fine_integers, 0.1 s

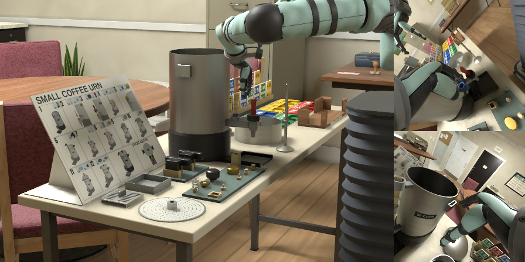R 553 -93 339, 18 31 -93, 95 20 25, 81, tips 13 -10 103, 18 89 104, 3 90 105. L 454 134 232, 1 0 -100, -16 99 0, 10, tips 12 -28 104, 20 -50 106, 5 -51 105. Base. Camera -260 1742 548, 46 -85 -24, -88 -48 0
55324,-9261,33884,-18760,-23948,-5583,8060,1262,-1041,10328,1783,8901,10427,340,8964,10527,45389,13429,23163,-2590,31243,-21,1017,1222,-2778,10412,1985,-5025,10584,531,-5086,10513,0,0,0

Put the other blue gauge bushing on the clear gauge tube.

55336,-9269,33879,-18756,-23948,-5583,8060,1258,-1031,10331,1784,8896,10429,337,8960,10529,46622,11430,27767,-2579,31260,-54,0,1346,-3823,10108,1875,-4412,10398,510,-4595,10309,4,7,2
